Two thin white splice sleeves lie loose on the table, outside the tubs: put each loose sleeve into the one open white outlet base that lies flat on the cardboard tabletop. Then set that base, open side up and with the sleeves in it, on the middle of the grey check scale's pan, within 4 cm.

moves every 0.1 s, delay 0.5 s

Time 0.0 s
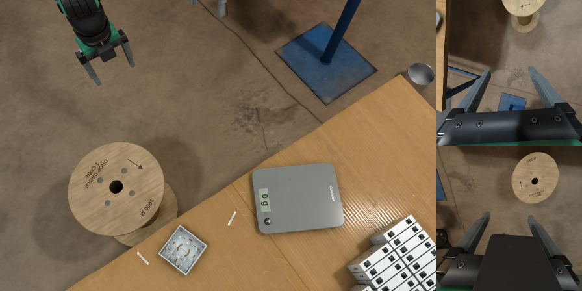C569 R434693366500600500417500444080e416588405 L488692413498595469421517559080e486595479

hold
B500497504
B500489513
B500476527
B501463542
B501452555
B502444565
B503437573
B504432579
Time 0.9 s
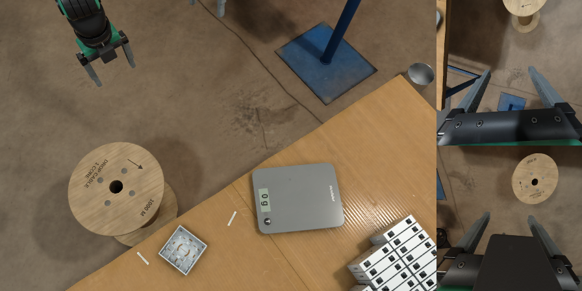C569 R434693363500600500419500442080e415588402 L487692412499595469419517556080e483595479

B504430582
B504430582
B504433579
B504438574
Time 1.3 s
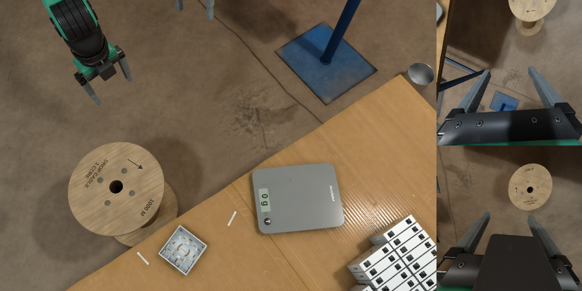C569 R434693348500600500432500427080e409588385 L477692406505595469409517539080e463595472

B503445565
B502453555
B501464542
B500476529
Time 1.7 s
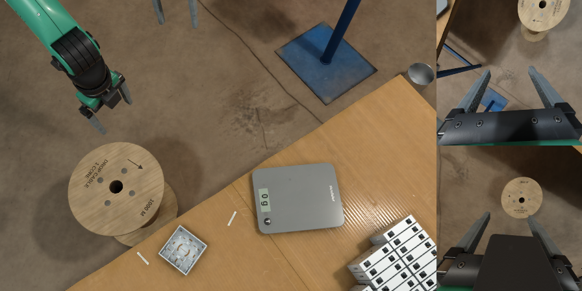C569 R438693333500600500448500415080e406588362 L468692398510595471404517520080e439595459

B499489514
hold
hold
hold
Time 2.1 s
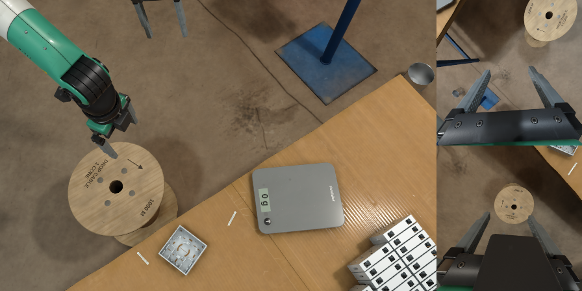C569 R444693321500600500462500408080e408588345 L463692391515595473402517505080e425595446

hold
hold
R506496491499502496500
R513492481498504491492
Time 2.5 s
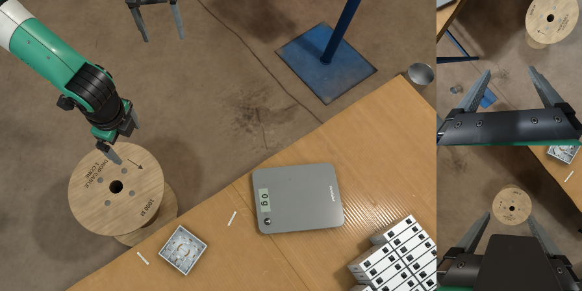C569 R445693321500600500464500407080e408588343 L462692391516595473401517502080e423595444

R519484467496507486500
R521479459494509483481
R520473453493510482500
R517469451492510481487
R512464449491510482500
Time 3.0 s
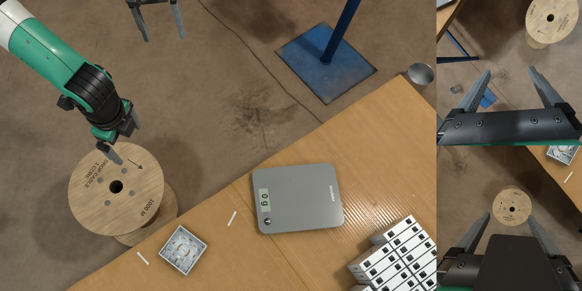C569 R448691317506600499461501408078e407589343 L462692390516595473401517502080e423595444

R508461449489509482488
R503458449488509483500
R499454450487509483490
R494451451487509484500
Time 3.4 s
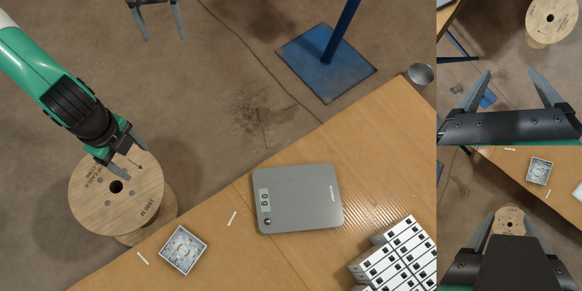C569 R455681300527596489451504413048e400591342 L462692390516595473401517502080e423595444

R491449454487509484495
R487448457486508486500
R484449461486508487500
R484456469488507490500
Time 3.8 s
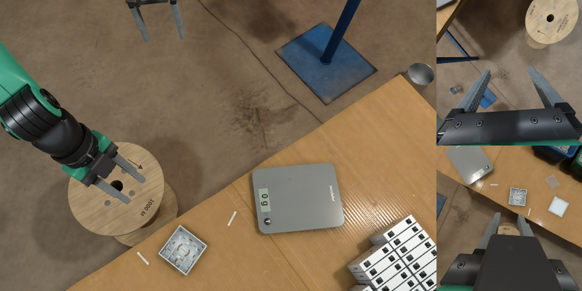C569 R456666282544585472442503418026e393593344 L462692390516595473401517502080e423595444

R487465477490506492500
R492480487
hold
hold
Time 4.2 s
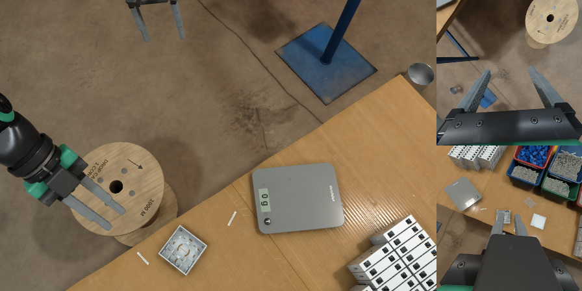C569 R452650269554573457436502423021e387595347 L462692390516595473401517502080e423595444

hold
R500500500
hold
R500502500 L500502500
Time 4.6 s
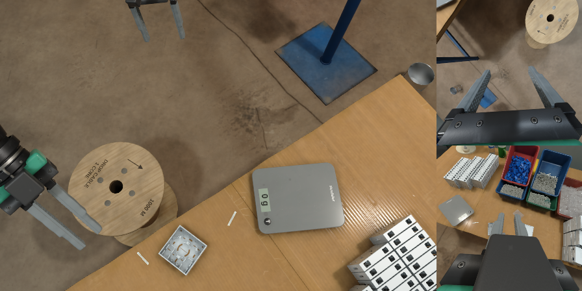C569 R448640263556565448432500427021e385595349 L462692390516595473401517502080e423595444

R500505500e500505500 L500505500e500505500
R500510500e500510500 L500510500e500510500
R500515500e500516500 L500514500e499517501
R500519500e500520500 L500519500e499520501
R500523500e500523500 L500523500e500523500
R500526500e500525500 L500527500e501524498
R500530500e500525500 L500530500e503524496
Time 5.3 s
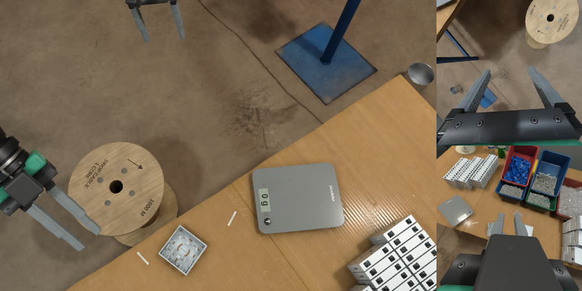C569 R448642263556565448432500427021e385596348 L462694390516595473401517502080e423597444

R500530500e500525500 L500530500e503524496
R500527500e500525500 L500527500e501525498
R500526500e500525500 L500526500e501525499
R500526500e500525500 L500525500e500525500
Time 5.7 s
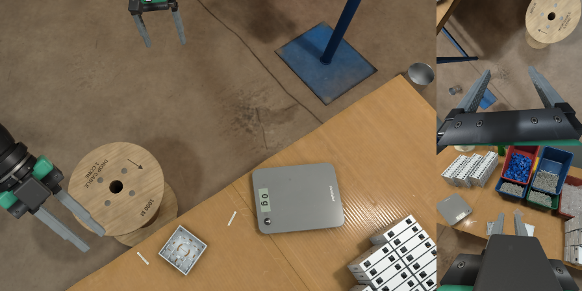C569 R448649263556565448432500427021e385604348 L462700390516595473401517502080e423604444

R500525500e500525500 L500525500e500525500
R500524500e500525500 L500524499e500525500
R500523500e500525500 L500524500e499525501
R500525500e500525500 L500525500e500525500
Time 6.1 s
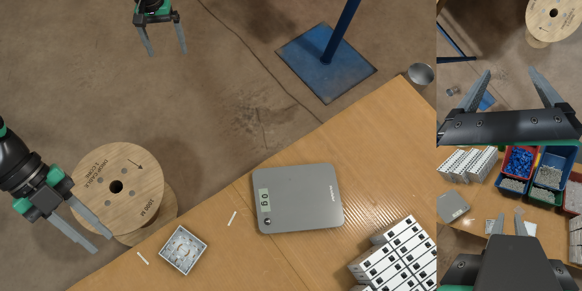C569 R448660263556565448432500427021e385613348 L462712390516595473401517502080e424613443

R500525500e500525500 L500525500e500525500
R500525500e500525500 L500524500e500525500
R500524500e500525500 L500523500e499525501
R500525500e500525500 L500525500e500525500
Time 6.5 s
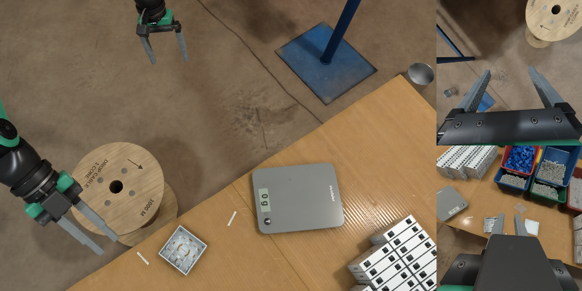C569 R448669263556565448432500427021e385622348 L462721390516595473401517502080e424622443

R500525500e500525500 L500526500e500525500
R500525500e500525500 L500526500e500525500
R500525500e500525500 L500526500e500525500
R500525500e500525500 L500525500e500525500
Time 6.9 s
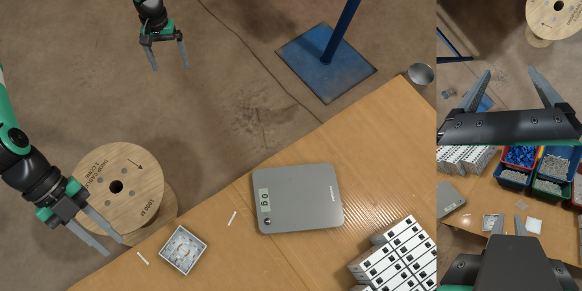C569 R448677263556565448432500427021e385631348 L462728390516595473401517502080e424631443

R500525500e500525500 L500524500e500525500
R500524500e500525500 L501523499e499525501
R500525500e500525500 L500525500e500525501
R500526500e500526500 L500526500e500525500
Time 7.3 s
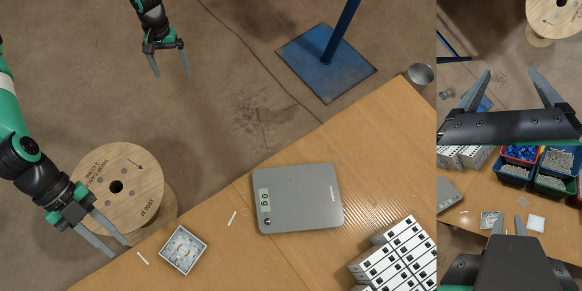C569 R448687263556565448432500427021e385639348 L462738390516595473401517502080e424639443

R500526500e500526500 L500526500e500525500
R500526500e500526500 L500526500e500526500
R500525500e500526500 L500525500e500526501
R500526500e500526500 L500526500e500526500
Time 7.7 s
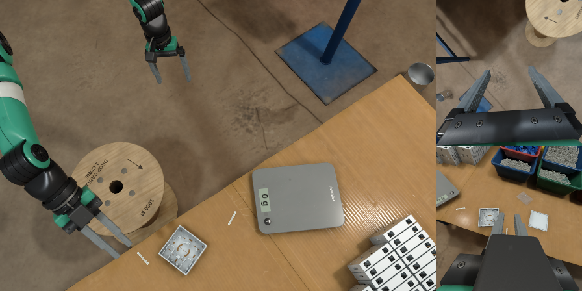C569 R448694263556565448432500427021e385648348 L462746390516595473401517502080e424648443

R500526500e500526500 L500526500e500526500
R500525500e500526500 L500526500e500526500
R500525500e500526500 L500525500e499526501
R500525500e500526500 L500525500e499526501
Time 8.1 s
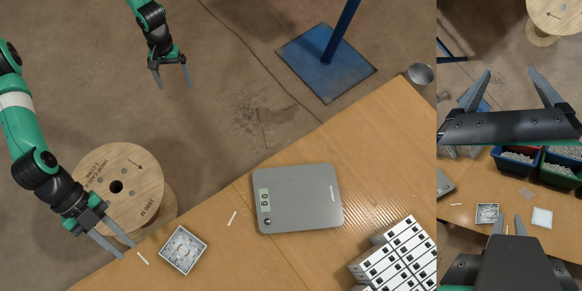C569 R448704263556565448432500427021e385658348 L462755390516595473401517502080e424658443

R500526500e500526500 L500525500e499526501
R500524500e500526500 L500524500e499526502
R500520500e500526501 L500521500e497527504
R500516500e499522501 L500516500e497522504
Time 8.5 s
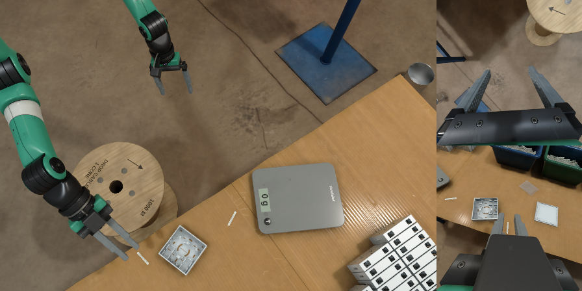C569 R448713263556565448432500427021e385667348 L462764390516595473401517502080e424667443

R500511500e500515501 L500511500e498516503
R500507500 L500507500e499507501
hold
hold
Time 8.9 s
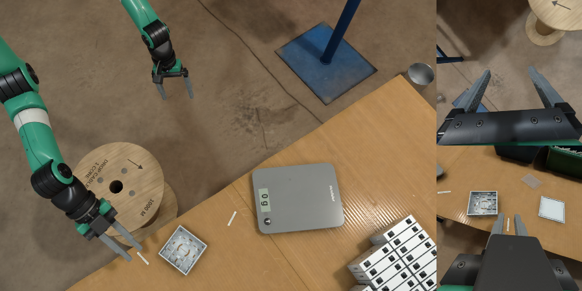C569 R448722263556565448432500427021e385676348 L462773390516595473401517502080e423676443

hold
R500511499
R500520498500500499500
R500526498
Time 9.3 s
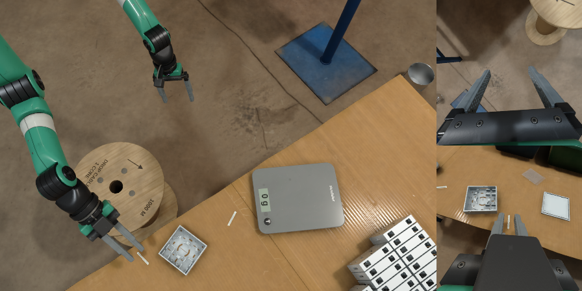C569 R448725263556565448432500427021e385680349 L462777390516595473401517502080e423680444

R500522499
R500517500
R500511501
R500506500
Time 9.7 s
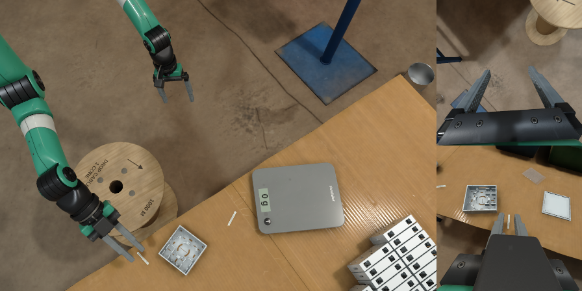C569 R448729262556564448432500427021e386680348 L462777390516595473401517502080e423680444

R500503500
hold
hold
R500500500500500500479
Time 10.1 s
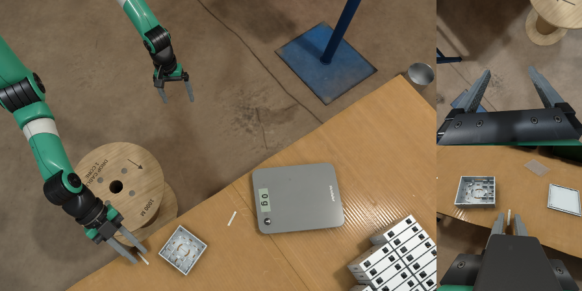C569 R448735262557564448432500427021e386680347 L462777390516595473401517502080e423680444

hold
hold
hold
hold
hold
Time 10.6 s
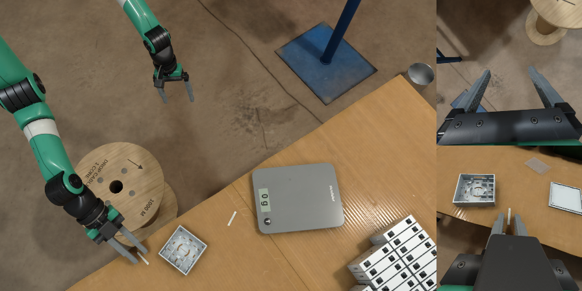C569 R448736262556564448432500427021e386680346 L462777390516595473401517502080e423680444

hold
hold
R503489501
R509477501499500500500
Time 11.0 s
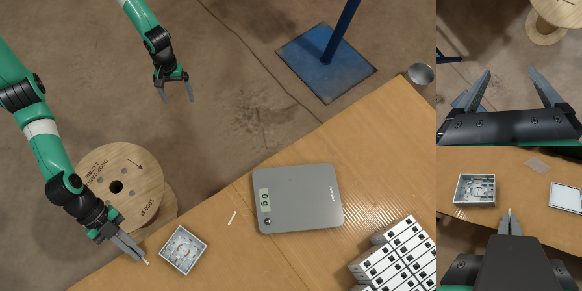C569 R448736262556564448432500427003e386680346 L462777390516595473401517502080e423680444

R526471503498501499500
R544475505498502498500
R558484507497502497500
R561492507497502497500
R552501507497502497500
R540505506
R523505504
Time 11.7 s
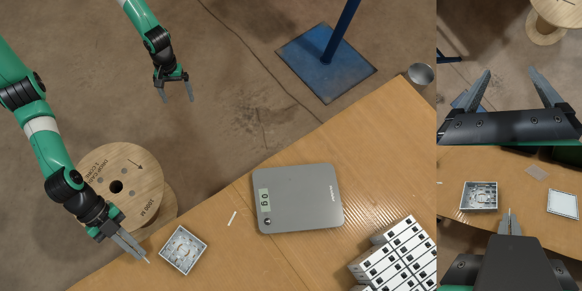C569 R456728263556563446431500427003e388680347 L462777390516595473401517502080e423680444

hold
hold
hold
hold
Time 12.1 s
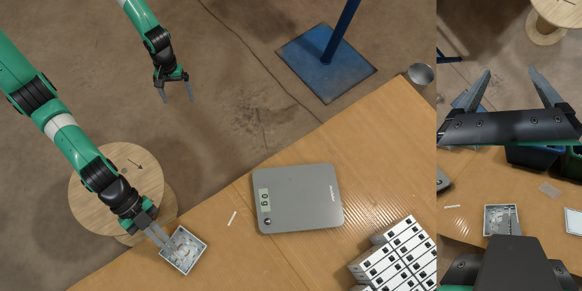C569 R473726265557559443429499429003e397677343 L462777390516595473402517502080e423680444

R502509498500501500500
R503516497
R504519497
R502515498500501500500
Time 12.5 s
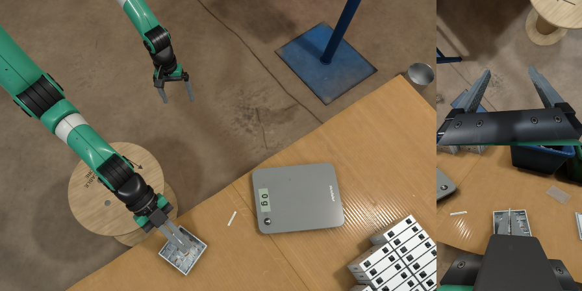C569 R477727266557559443429500429003e399676342 L462777390516595473401517502080e423680444

R500510500
R500506500500500500510
R500503500500500500508
hold
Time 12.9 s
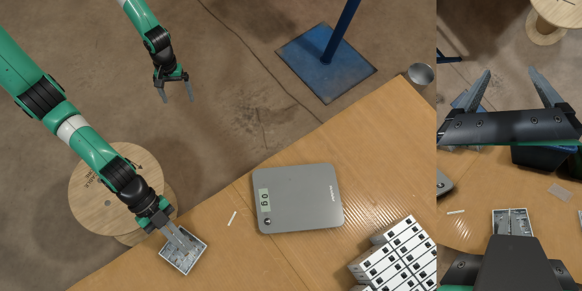C569 R478731265557559442429500430003e401675341 L462777390516595473401517502080e423680444

hold
R500499500
R500491501
R502483502500499500509
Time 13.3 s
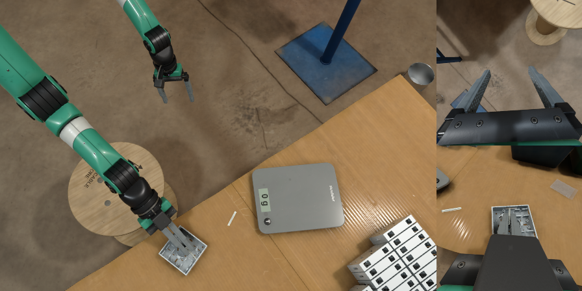C569 R478734265556559442428500430011e402675340 L462777390516595473401517502080e423680444

R513478510501496500500
R526480519501491501539
R540487529502487502500
R546494534502485503500
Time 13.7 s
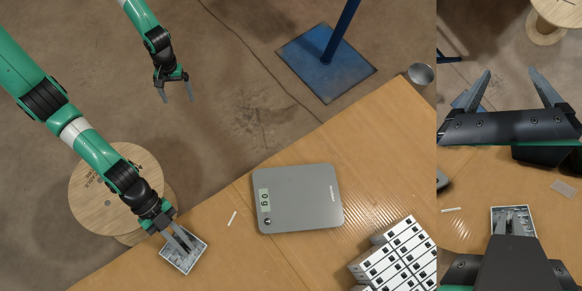C569 R478733265556559442428500430011e402675340 L462777390516595473401517502080e423680444

R548500536502485503500
R546503535502485503500
R536508528502488502500
R525511519502491501500
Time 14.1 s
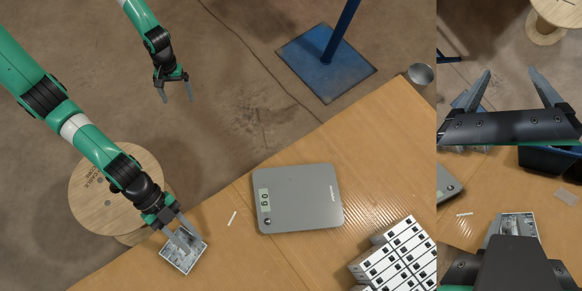C569 R486726271560560447434500425044e403675341 L462777390516595473401517502080e423680444

R512510510
hold
hold
hold
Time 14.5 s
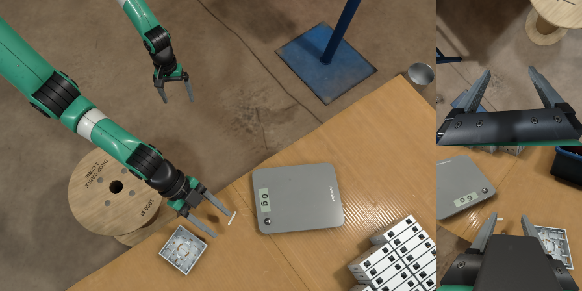C569 R502727283566564460449499414050e412671340 L462777390516595473402517502080e423680444

hold
R503506500500497501500
R504511499500495501500
R505514499
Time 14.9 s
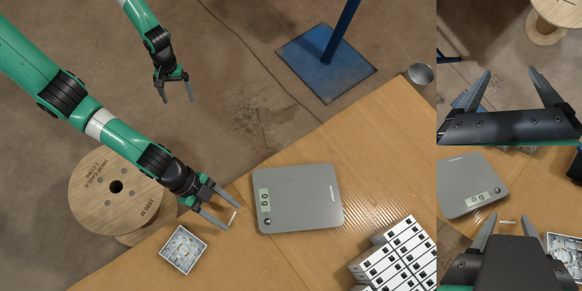C569 R505730286567564463452500412050e414669339 L462777390516595473401517502080e423680444

R502513499
R500511500500499500500
R499507500
R499504499
R500502499
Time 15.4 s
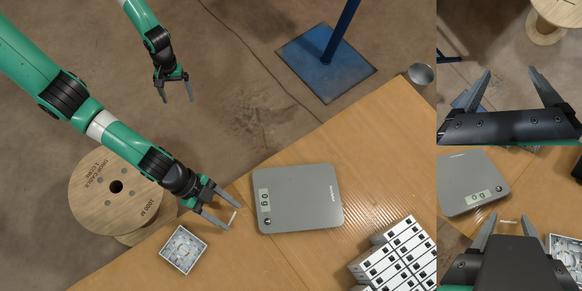C569 R506733285568565466456500410050e417666336 L462777390516595473401517502080e423680444

hold
hold
hold
R500501500500500500496
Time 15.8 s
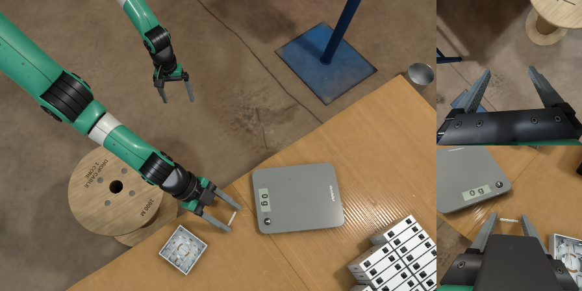C569 R506736285569565467456500410050e419664335 L462777390516595473401517502080e423680444

hold
hold
R500501501500500500496
hold
R500501501500500500496
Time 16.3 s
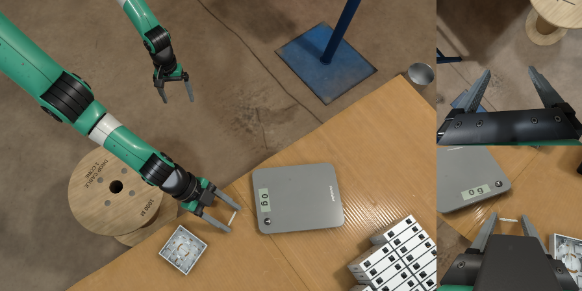C569 R506736285569565467456500410050e420664334 L462777390516595473401517502080e423680444

hold
R500501501500500501496
hold
hold
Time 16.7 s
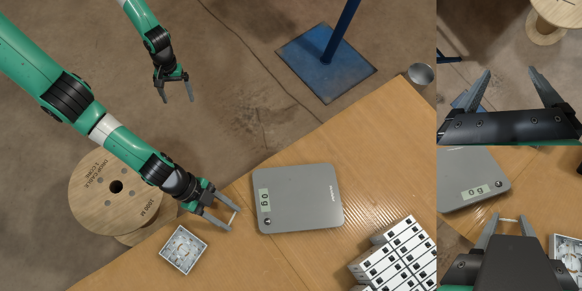C569 R506736285569564467456500410043e420664334 L462777390516595473401517502080e423680444

hold
hold
R498490499500501500500
R493480497500501499500
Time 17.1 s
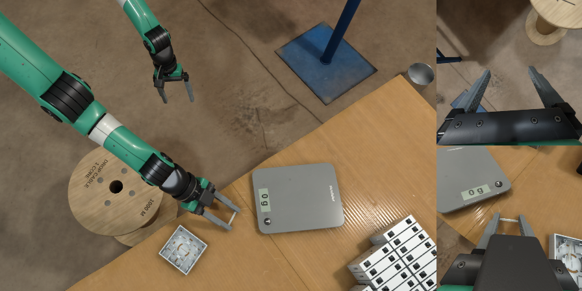C569 R506736285569565467456500410039e420664334 L462777390516595473401517502080e423680444

R478472489499503498500
R462475482499505498500
R451483476498507497500
R447492473498508497500
R446498472498509496500
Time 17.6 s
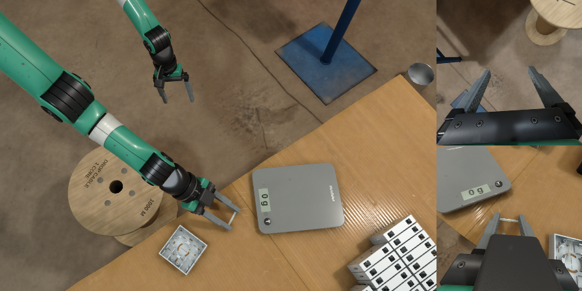C569 R506733285568565466456500410039e417666336 L462777390516595473401517502080e423680444

R448500473498508497500
R456503478498507497500
R468505484498505498500
R482505491
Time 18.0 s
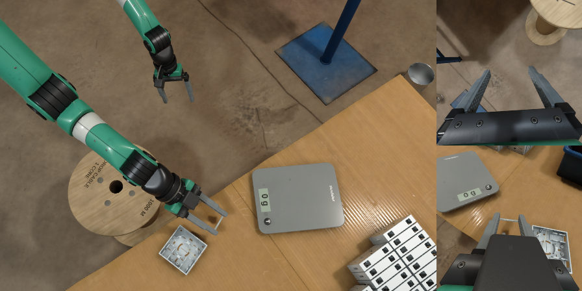C569 R491726278568562460450500414039e403674340 L462777390516595473401517502080e423680444

hold
hold
hold
R500500500
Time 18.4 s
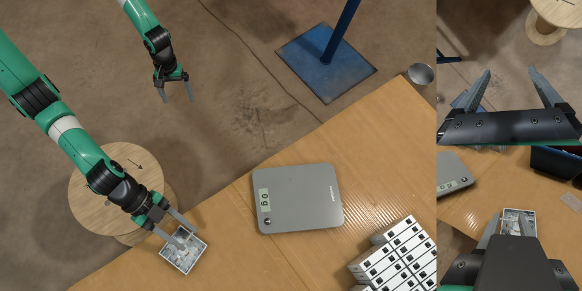C569 R474727269566559454443500418039e394678343 L462777390516595473401517502080e423680444

hold
R500504499
R501510499501500500500
R501515499
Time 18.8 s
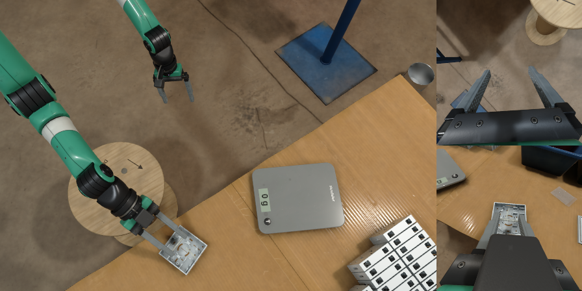C569 R473728268566558452442500419039e393678343 L462777390516595473401517502080e423680444

R501514500
R500510500
R500506500500499501500
R500503500500499501510
R500501500500500500506
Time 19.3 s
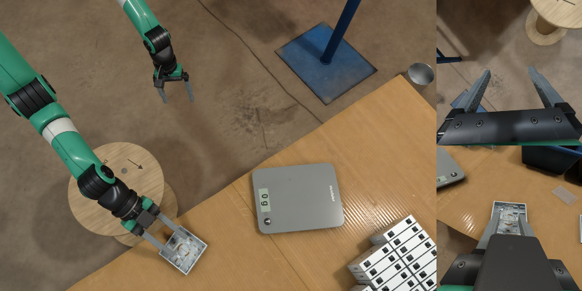C569 R473731268566559453442501419039e394677342 L462777390516595473401517502080e423680444

hold
R500501500500500500500
R500496500
R499489499
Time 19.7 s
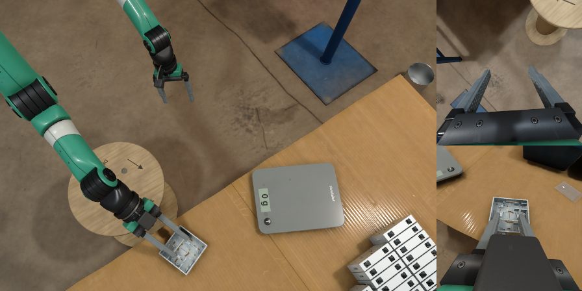C569 R473733268566559453442500418039e395677341 L462777390516595473401517502080e423680444

R497484492500500500496
R493486480
R491491472500500500496
R491495471
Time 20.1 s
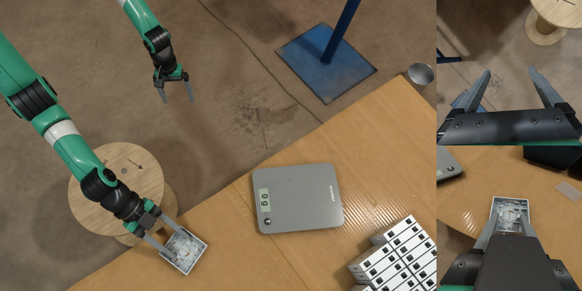C569 R473733268566559453442500418045e395677341 L462777390516595473401517502080e423680444

R494498479500500500496
L500500501
R499500497500500500496
hold
